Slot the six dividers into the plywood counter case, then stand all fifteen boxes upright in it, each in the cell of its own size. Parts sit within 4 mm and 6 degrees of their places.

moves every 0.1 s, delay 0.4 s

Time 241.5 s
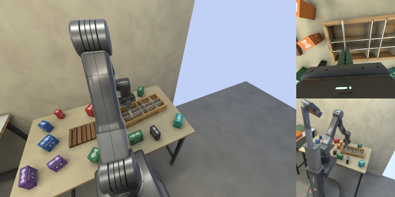C545 R465667385500600500586500551002e460529337

R498499499
hold
hold
hold
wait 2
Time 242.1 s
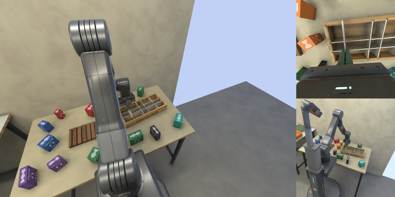C545 R464667386500600500586500551002e460529337

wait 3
R501501497
R502503496
R502503497
R501503498
R500503499
R500503499
R499502499
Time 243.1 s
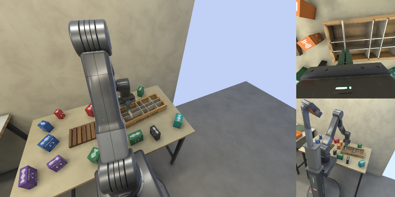C545 R465668385500600500586500551002e460530338

hold
R501500499
R502501499
R500501499
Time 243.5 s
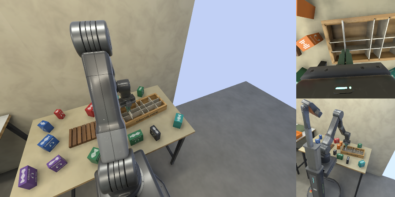C545 R465670385500600500586500551002e460531339

R499501498
R499501498
R500502499
hold
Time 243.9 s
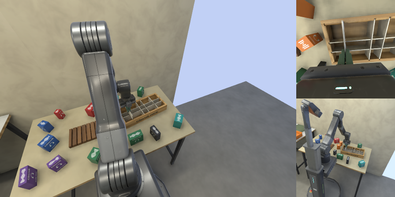C545 R465670385500600500586500551002e460531339

R500500499500500501500
hold
hold
R500506499
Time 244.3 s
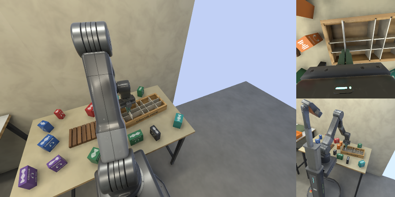C545 R465671385500600500586500551002e459532340

R500513499
R500516499
R500516499
R500515499
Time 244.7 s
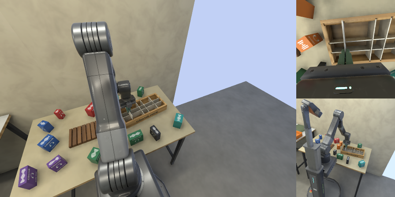C545 R465671385499600500586501551002e459532341

R500513499
R500509499
R500506499
hold
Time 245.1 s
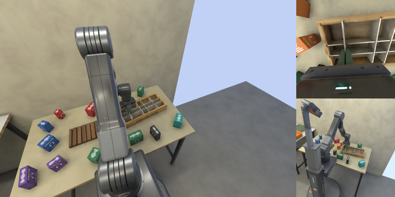C545 R465679385499600500586501551002e458537346

hold
R500500499500500500514
hold
hold
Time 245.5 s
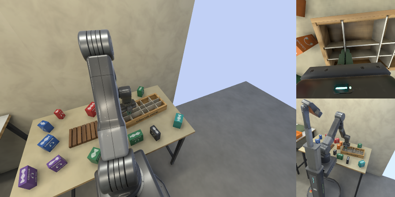C545 R465682385499600500586501551002e458539348

hold
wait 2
R500497499
R500489499
R500477499500500500540
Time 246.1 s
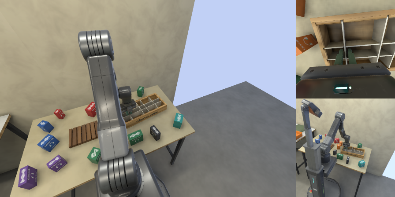C545 R465682385499600500586501551016e458539348

R498462496500500500540
R493453492500500500540
R478457479500498500540
R464470467500497500540
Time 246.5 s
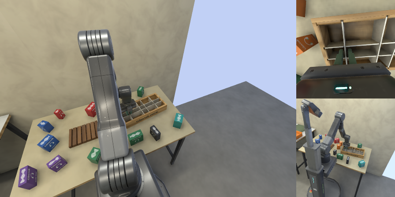C545 R465678385499600500586501551016e459536344

R456484459500496500540
R454495456500495500526
R453499455500494500500
R452500455500494500500
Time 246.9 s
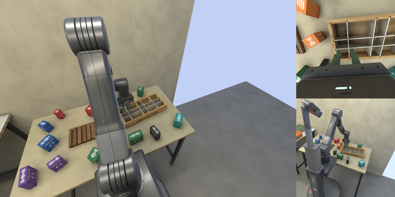C545 R458662379499600500585501553052e457524327

R452500455500495500500
R452500455499495501500
R453501455499494501500
R453501455500494501500
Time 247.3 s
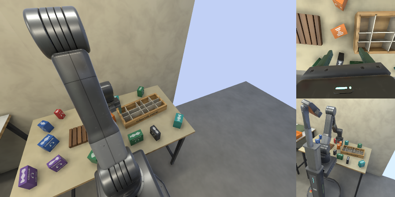C545 R439659361500600501581500559086e447520314

R452500455500494501500
R452500455499494501500
R452500456499495500500
R452500456499495500500
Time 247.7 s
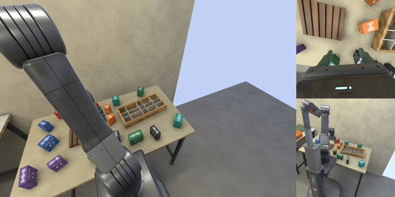C545 R419659342500600501575499566086e438519302

R452500455499494501500
R453502456499494501500
R456506459500496501500
R460511463500497501500
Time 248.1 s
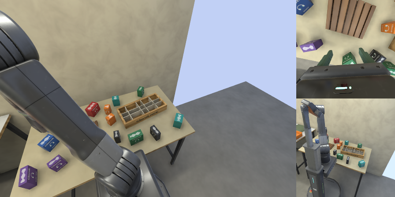C545 R398659323501600501570499572086e430520291

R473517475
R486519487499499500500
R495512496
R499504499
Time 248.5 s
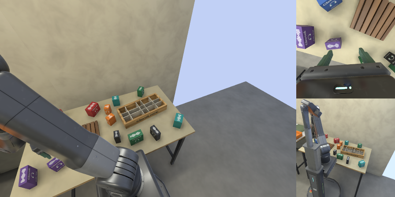C544 R379661305500600501565499576086e420524281

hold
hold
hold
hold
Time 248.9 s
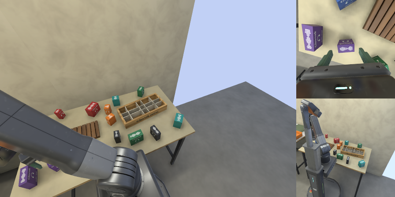C545 R373667300501600500563499577086e414527280

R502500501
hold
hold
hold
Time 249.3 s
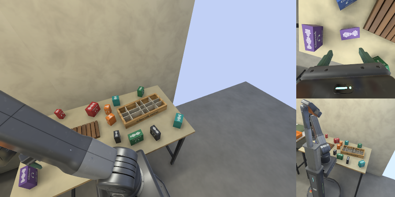C544 R373667300500600500563500577086e414528280

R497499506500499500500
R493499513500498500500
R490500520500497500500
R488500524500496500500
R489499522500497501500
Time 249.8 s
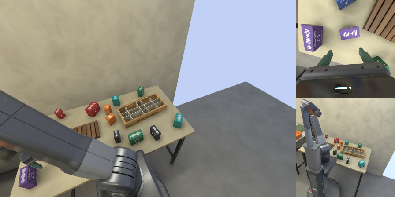C544 R373667300500600500563500578086e414528281

R492499516500498501500
R496500508
hold
R501499500
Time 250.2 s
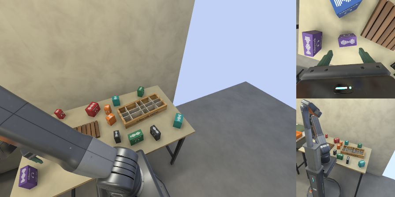C545 R368667310500600500559500581086e412530286

hold
hold
hold
R501509499
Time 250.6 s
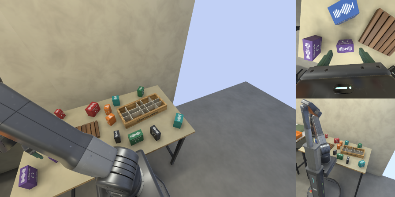C545 R366667312500600500558500581086e411531287

R501520499
R500525499
R501522500
R501513500
hold
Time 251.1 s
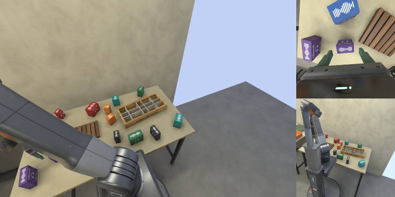C545 R366673312500600500558500581086e408533287

hold
R501499500500499500475
hold
hold
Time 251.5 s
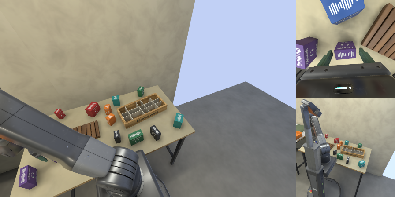C545 R366678312500600500558500581086e404537288

hold
hold
hold
hold
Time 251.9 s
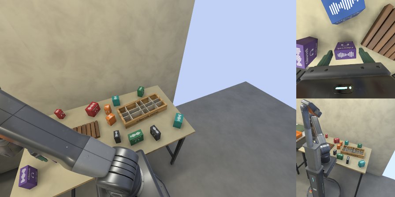C545 R366678312500600500558500582075e404537288

hold
R501489499
R501476499
R502460500
R504450501
R512448508500501500500
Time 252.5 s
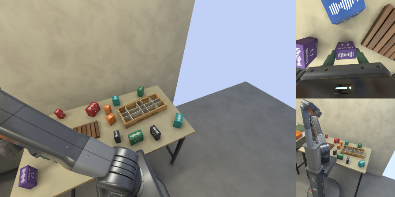C545 R366676311500600500558500582062e405536288

R524454516
R538471527500502500500
R548487534500503500500
R553497537500503500500
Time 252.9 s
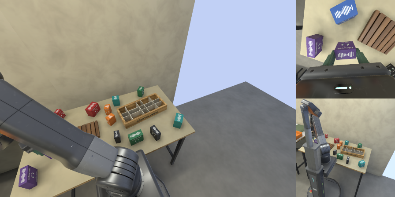C544 R368657313500600500558500581062e419525286

R554499537500504500500
R554500537501505499500
R553500537501505499500
R553500537501504500500
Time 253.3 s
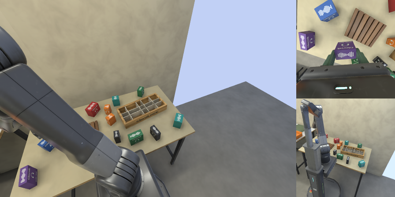C545 R390649328499600500562501579062e433518291

R554500537500504500500
R554500537500505499500
R553500537501505499500
R553500537501504499500
